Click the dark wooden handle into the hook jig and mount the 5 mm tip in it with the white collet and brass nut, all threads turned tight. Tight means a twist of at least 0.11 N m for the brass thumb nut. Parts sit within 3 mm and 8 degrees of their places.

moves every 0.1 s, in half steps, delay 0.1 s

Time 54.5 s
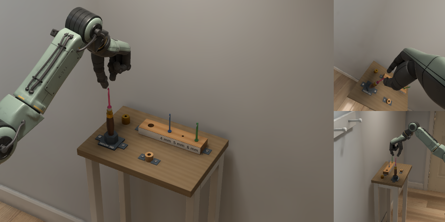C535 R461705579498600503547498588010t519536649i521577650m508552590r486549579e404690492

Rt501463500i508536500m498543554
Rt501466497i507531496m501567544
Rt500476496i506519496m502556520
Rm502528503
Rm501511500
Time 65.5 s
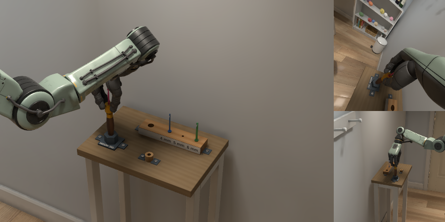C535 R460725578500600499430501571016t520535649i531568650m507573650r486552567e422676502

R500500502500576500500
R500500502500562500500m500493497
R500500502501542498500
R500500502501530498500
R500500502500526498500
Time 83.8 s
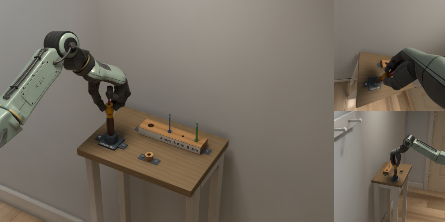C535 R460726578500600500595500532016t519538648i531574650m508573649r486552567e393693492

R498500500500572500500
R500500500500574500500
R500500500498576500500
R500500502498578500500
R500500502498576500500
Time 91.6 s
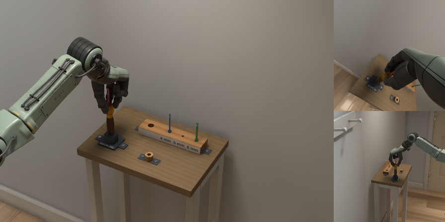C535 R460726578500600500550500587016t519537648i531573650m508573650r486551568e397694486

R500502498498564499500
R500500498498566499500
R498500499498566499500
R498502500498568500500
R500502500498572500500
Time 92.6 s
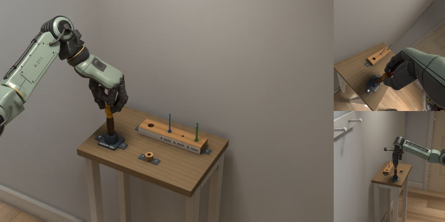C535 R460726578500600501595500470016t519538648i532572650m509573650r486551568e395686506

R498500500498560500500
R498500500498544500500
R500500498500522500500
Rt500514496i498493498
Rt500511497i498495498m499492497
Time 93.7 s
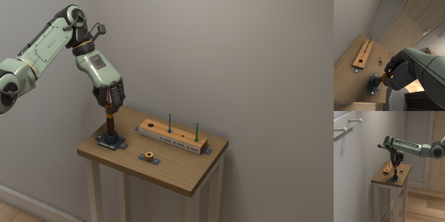C535 R460726578501600500570499428019t520535648i532573650m508574650r486551568e401675519

R500500500500476500500t500499500i500501500m500501500
R498500500500456502500t500497500i500504500m500504500
R498500499500438502500t500494500i500508500m500508500r500498504
R500500498500426500500t500496500i499507499m500508499r500497507
R501500498500422498500t500499500i499503500m500504500r500497508
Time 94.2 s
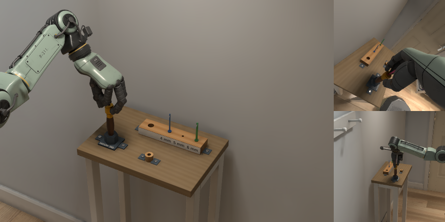C535 R460726578499600499592500460030t519531648i532580650m508580650r486550570e397682511

R500500500502424500500m500499500r500499507
R500500500502426500500r500500505
R502500500502428500500t500501500i500499500
R500500500502430500500
R500500500500432502500
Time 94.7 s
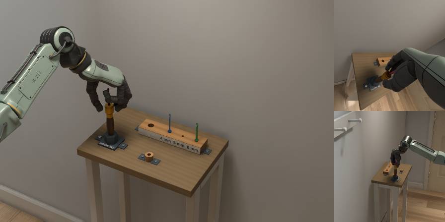C535 R460726578500600499595500531031t519531648i531581650m508580650r486548579e393692494

R500500498500434502500
R502500500502434501500
R502500500502436501500
R502500500502436501500
R502500500500436502500
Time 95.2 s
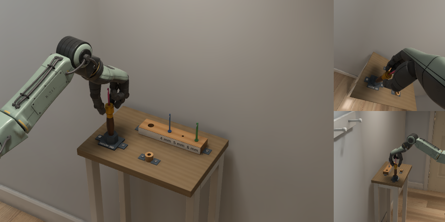C535 R460726578500600499552500586030t519531648i531581650m508580650r486548579e397694486

R502500500500436502500
R502500500500434502500
R502500500500430500500
R502500500500428500500
R500500500499426502500
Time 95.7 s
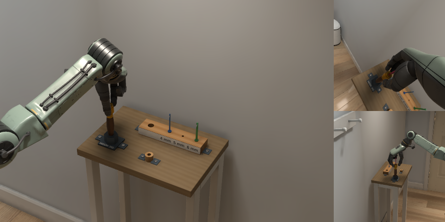C535 R460726578501600500495500600030t519531648i531581650m508580650r486548579e405691489

R500500502499424502500
R502498501499424502500
R502498500499424502500
R500498500499424502500
R500498500499428502500
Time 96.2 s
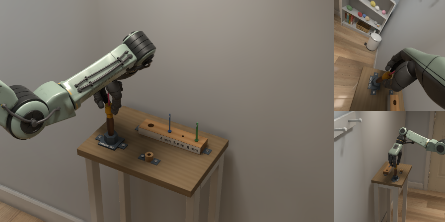C535 R461726578501600500430501571030t519531648i531581650m508580650r486548579e421678500

R500498502500434500500
R500498500500442500500
R500498500498446500500
R500498500498452500500
R500500502500460500500
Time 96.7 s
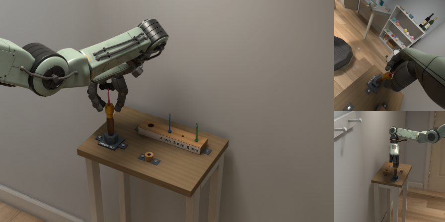C535 R461726578500600500402500519030t519531648i531581650m508580650r486548579e432660515

R500500502500466500500
R500498500500476498500
hold
R498500499500498500500
hold
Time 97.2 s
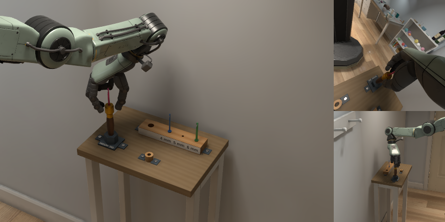C535 R460726578500600500400500497030t519531648i531581650m508580650r486548579e435647523

R500500500t500499500i500499500
Rt500503500i500495500m500496500
R500500502t500504500i500494500m500495500
Ri500494500m500495500
Rt500504500i500494500m500495500
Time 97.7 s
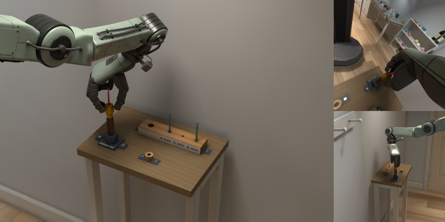C535 R460726578500600500400500497022t520535648i531575650m508576650r486548579e435646524

Rt500503500i500494500m500495500
Rt499500500i500498500m500499500
R502500500500508500500t501509498i499496498m500496498r500500499
R502502500500520500500t502517495i498492497m499492496r500500496
R502500500500528500500t502522493i498489496m499490495
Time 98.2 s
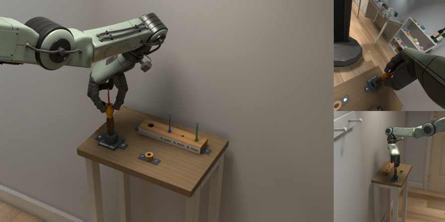C535 R460726578500600500400500502018t519536648i531572650m508574650r486548579e435647523

R500500500500532500500r500500496
R500500500500540500500t503521494i498487496m500489496r500500497
R500498500500548500500m500489496r500500497
R500500498500554500500r500501497
R500500498500560500500t503521493r500501497
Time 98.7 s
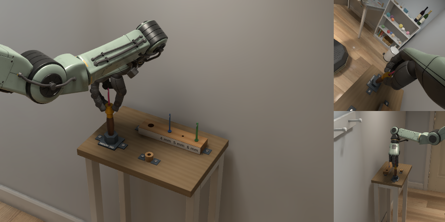C535 R461726578500600499408500539015t519538648i532571650m508573650r486548573e430663513

R500500498500564500500
R500500498502570500500r500501497
R500500498502576500500
R500500498500576498500
R500500498500576498500r500502499
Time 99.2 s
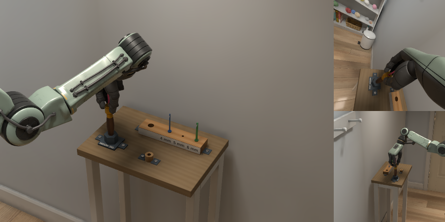C535 R460726578500600499459501591015t519538648i532572650m508574650r486550568e416684495

R500500498500576498500
R500500498500574498500
R500500498500570498500
R500500498500568498500
R500500498500568498500
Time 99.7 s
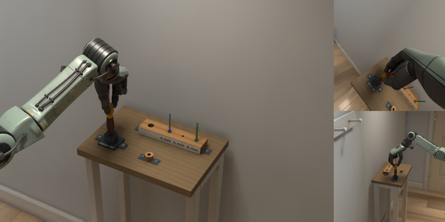C535 R460726578499600500521501598015t519538648i532572650m508574650r486552568e403692488

R500500498500566498500
R500500500498564499500
R500500500498564499500
R500500498498564499500
R500500498498558499500
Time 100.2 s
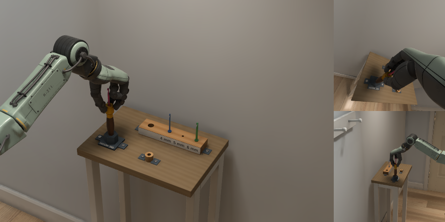C535 R460726578499600500575500566015t520538648i532572650m508573650r486552568e395694487

R500500498498548499500
R500500498500530498500
Rt503520493i496487495
R500500498498502500500t503516495i497489496m500491496
hold
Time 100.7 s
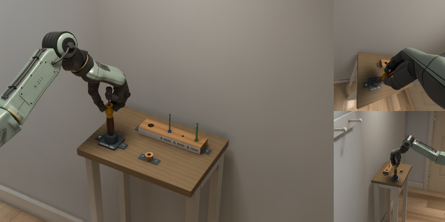C535 R460726578500600500592500540015t520538648i531572650m508573650r486552568e393694490

Rt503519494i497487495m499490496
R500500498500514500500t502521493i497486495
R500500498500534500500
R500500500498552500500
R500500500498566500500
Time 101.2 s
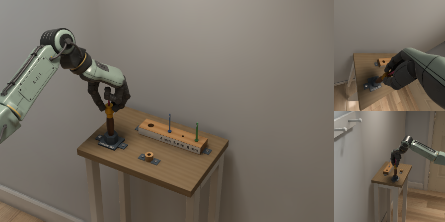C535 R460726578500600500597500523015t521538648i531572650m507573650r486552568e393693492

R500500500498574500500
R500500500498576500500
R500500500498574500500
R500500498500572500500
R500500498500564500500
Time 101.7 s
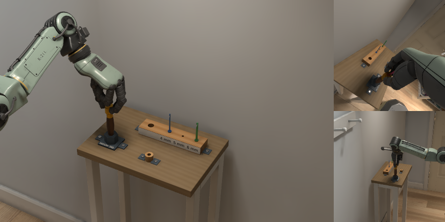C535 R460727579500600500589500454015t520538648i531572650m507572650r486552568e396684509

R500500500498550500500
R500500498498530500500
hold
Rt502519494i497488495m500492496
Rt502521493i497487495m500491496
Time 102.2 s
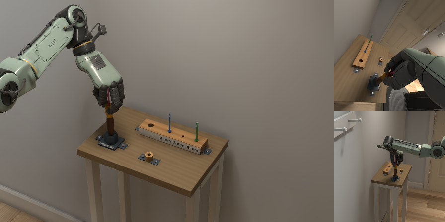C535 R460727579500600499570499428015t520538648i531572650m507572650r486552568e401675519

Rt502518494i497489496m500492496
Rt501508498i499495499m500497499
Rt501500500i501500500m500501500
Rt500499500i500501500
R500500500500498500500m500501500
R500500500500482500500i499501500m500501500
R500500500500462500500t500499500i500502500m500503500
R498500499500444500500t500494500i500507500m500507500r500499502
R498500499502430501500t499494500i499508499r500497507
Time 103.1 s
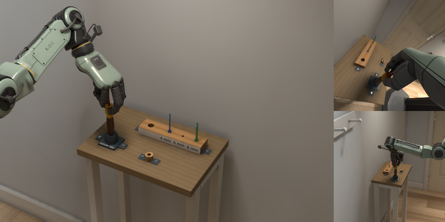C535 R460727578500600499579499439021t520535649i532575650m508575650r486552568e399678516

R500500498502424501500t499496500i499505500r500497508
R502500500502424500500t499500500r500498508
R500500500502424500500t500502500i500499500m501500500
R500500500502426500500r500500503
R500500500502428500500r500500502
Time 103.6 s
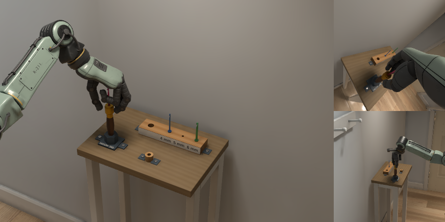C535 R460727578499600499599501512031t519531649i531581650m508581650r486548578e393692495

R502500500502430500500
R502498500502432500500
R500498500502436501500
R500500500500436502500
R502500500500436502500
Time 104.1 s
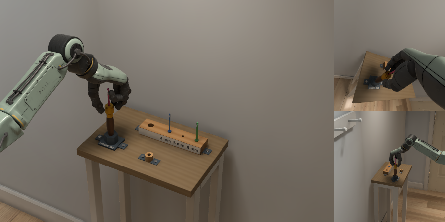C535 R460726578500600499575500566030t520532649i531580650m509581650r486548580e394694487

R502500500502436501500
R500500500502436501500
R500500500500434502500
R502500501500432502500
R502500501500430502500
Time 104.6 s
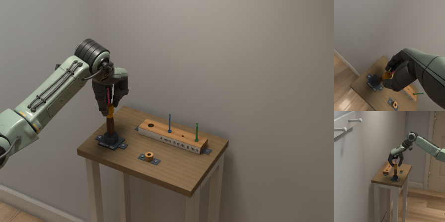C535 R460727578501600499521501598030t520532649i531580650m509581650r486548580e402692487

R502498500500428502500
R502498500499424502500
R502500500499422502500
R500500502500422502500
R500498502500424502500
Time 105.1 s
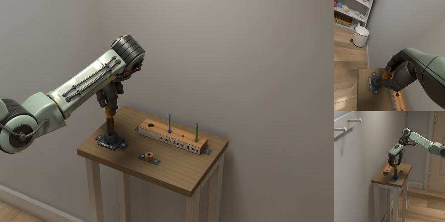C535 R460727578500600500452501588030t520532649i531580650m509581650r486548580e417683497

R500498500498428500500
R500498500498434500500
R500498500498440500500
R500498500500446500500
R500498502500450500500
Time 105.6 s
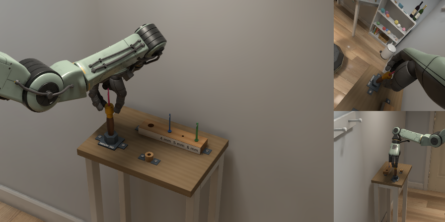C535 R461727578500600499408500538030t520532649i531580650m509581650r486548580e430665511

R500498502500458500500
R500498502500466500500
R500500500500470500500
R500498500498480500500
hold
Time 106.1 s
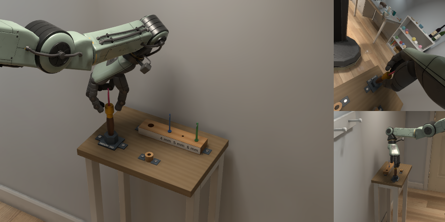C535 R461727578500600500400500500030t520532649i531580650m509581650r486548580e435647523

hold
hold
Rm500499500
R500500500501500498500t500504500i500496500m500496500
Rt500505500i500495500m500495500
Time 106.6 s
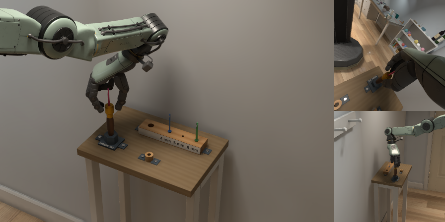C535 R461726578500600499400500497030t520532649i531580650m509580650r486548580e436642525

Ri500495500m500495500
Rt500504500i500495500m500495500
R500500500500502500500t500499500i500495500m499500500
R500500500500514500500i500495500
R500500500500526500500t500505498i499498499m500496498
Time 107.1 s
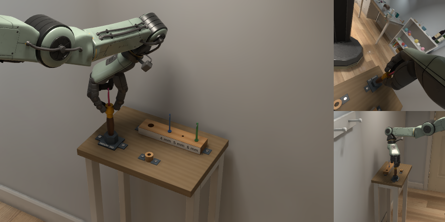C535 R461726578501600500400501499021t520535649i531574650m508576650r486548580e435646524

R500500498500534502500t501514496i499494497m500492497r500500497
R502502500500544502500t502522494i498491496m500489496r500500496
R500500500500552500500t503517495i498492497m499492497
R500500500502558500500t505517496m499491497r500500497
R500500502502564500500t508519494i498491497m499489495r500500497
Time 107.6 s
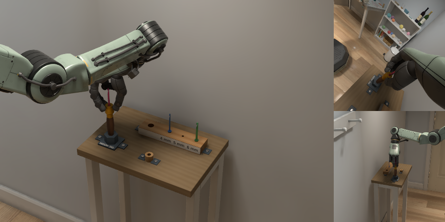C535 R461726578500600499408500539017t515538648i531572649m508576650r486548576e430663513

R500500502500568500500t510521494i498490497m500487495r500500497
R500502500500566500500r500501497
R500500498502556500500t511521494r500501497
R500500500502544500500m499488495r500501497
R500500502500526500500
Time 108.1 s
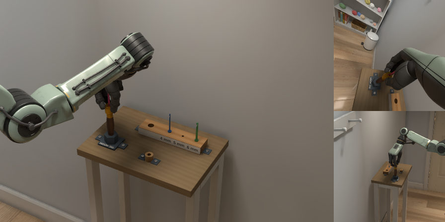C535 R460726578500600500444500583015t514539648i531570649m509575650r486549571e420680499

R502500501500510498500t513521493m499486494r500501498
hold
hold
R503500503500514500500t515521493r500501499
R505500505500528500500
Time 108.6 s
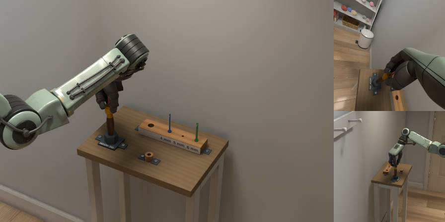C535 R460726578500600500451500587014t513539647i532570649m508575650r486551568e417682497

R505500505500532500500
R505500505500532498500t517521493
R505500505500522498500
hold
Rt507520493m499483493
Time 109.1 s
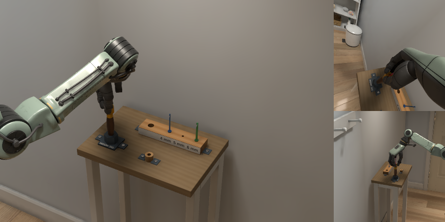C535 R459726578500600500472500596012t525541648i531567648m508576650r486551568e412686493

Rt501519494
Rt492512496m499488496
Rt490505498i499501500m499493497r500499502
R512500499t491493501i500509501m500500499r500497507
Rt490484503i501514502m501506500r500499509
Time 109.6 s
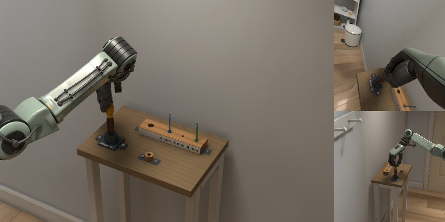C535 R459726578499600500473500596004t531548646i530567648m508575650r486551569e412687493

Rt489483503i501513502m501506500r500500508
R508500500500498500500t487485502i500508501m500505500r500499506
R500502500500492500500t494494500i500502500m500502500r500499503
R498500500500482500500t499500500
R498500500500474500500m500499500
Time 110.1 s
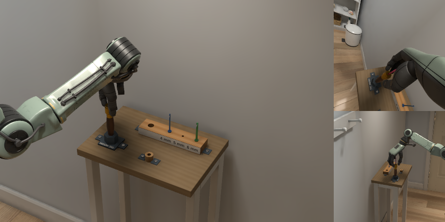C535 R461726578500600500467500594033t518529648i531581650m508581650r486548580e414685494

R500500500500470500500
R500500500500470500500t501501500
R502500500500478500500
R500500500500488500500
hold
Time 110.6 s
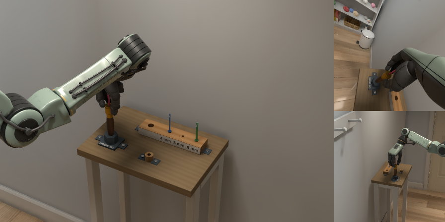C535 R461727578500600500447500585031t519531649i531581650m508581650r486548580e418681498

R500498500500498500500
hold
R500500500
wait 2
Rt500501500i500499500m500499500
Rt500505500i500496500m500495500
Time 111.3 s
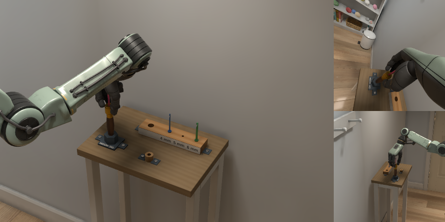C535 R461726578500600500446500584030t519531649i531581650m508581650r486548580e419681498

Ri500496500
Rt500504500i500496500m500495500
Rt500504500i500495500m500495500
R500500500500502500500t500504500m499500500
R500500500500514500500t501503499i499499499m500498499
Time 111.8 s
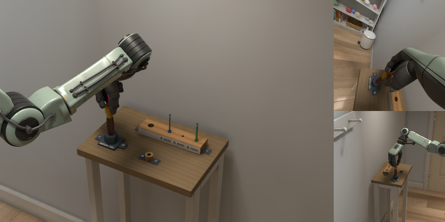C535 R461726578500600500446500584020t519536649i531575650m508575650r486548580e419681498

R502500500500528500500t501512496i499496498m500494497r500500497
R500500500500540500500t502515495i498493498m500492497r500500496
R500500500500548500500i499493498
R500498500500544498500i499493498m499492497r500500497
R500498500500534498500t505517495i499493498m499490496r500500497
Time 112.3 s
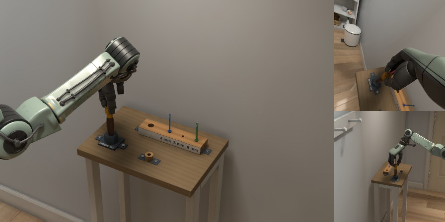C535 R461727578500600500477500597018t517538648i531574649m508575650r486549576e412686493

R500500500500518500500t506519495i498492498m499489496r500500497
Rt507521493i498491497m500489495r500501497
Rt508521494m500490496r500501497
Rr500501497
R500498500500504500500r500501497
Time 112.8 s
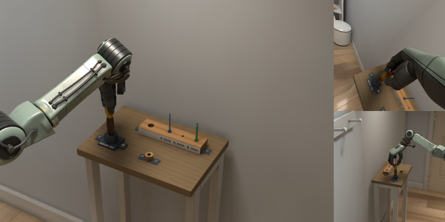C535 R461727578500600500488500599016t516539648i531574649m508574649r486550571e409689491

R500500500500518500500
R498500500500534500500
R500500500500540498500t509520493r500501499
R500500500500538498500
R502498500500524500500t511520493m499489495r500501499
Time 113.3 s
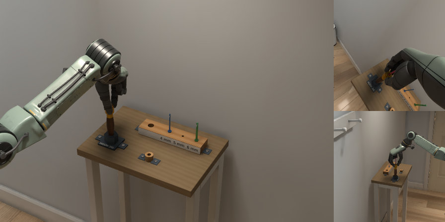C535 R460727578500600500512500599015t515540648i531573649m508574650r486551568e404691488

hold
hold
Rt509515496i498494498m500491496
R502498501t503505499i499498499m500497499
Rt500499500i500501500m500501500
hold
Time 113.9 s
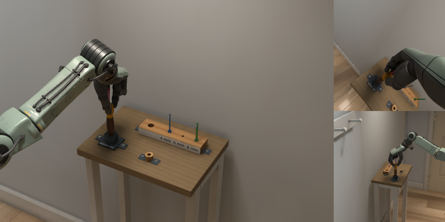C535 R460727578500600500519500598016t514539648i532573649m508575650r486552567e402692487

Rt501500500i500501500m500501500
R502500500t501500500m500501500
Rt500498500i500502500m500503500
R500496500t502493500i499507500m500506500r500499504
R500478500t503488500i500512500m500509500r500499506
R500458500t504489500i499512500m500509500r500499506
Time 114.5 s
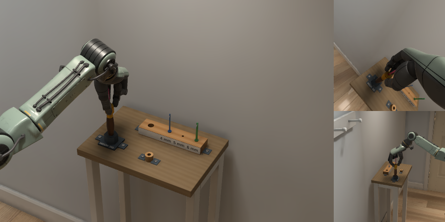C535 R461726578500600500519500598025t515535648i532578649m508579650r486551568e403692487

R500432500t503493501i499506501r500499506
R500416500r500499506
R500410500r500498505
R500418500r500499503
R500442500
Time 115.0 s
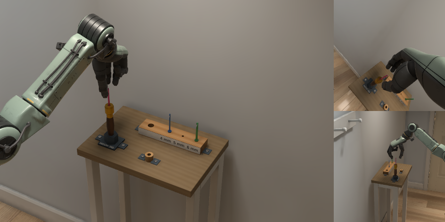C535 R461707578500600500519500598046t519524649i531588650m508588650r486549578e407689492

R500466500
R500482500
R500494500
hold
hold
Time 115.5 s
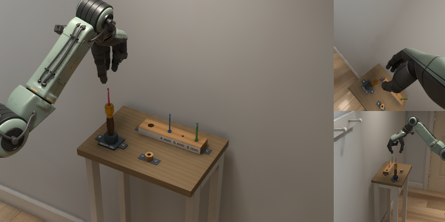C535 R461698578500600500519500598045t519524649i531588650m508588650r486549579e410687495

hold
hold
hold
hold
hold
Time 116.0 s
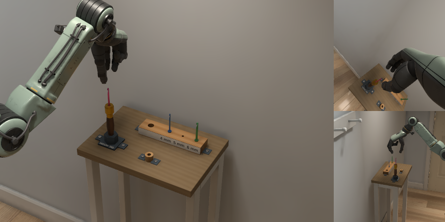C535 R461698578500600500519500598045t519524649i531588650m508588650r486549579e410687495

hold
hold
hold
hold
hold
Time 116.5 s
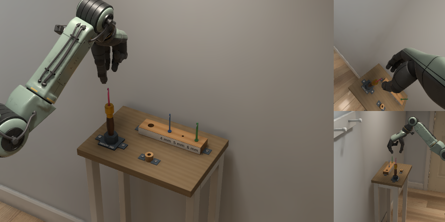C535 R461698578500600500519500598045t519524649i531588650m508588650r486549579e410687495

done
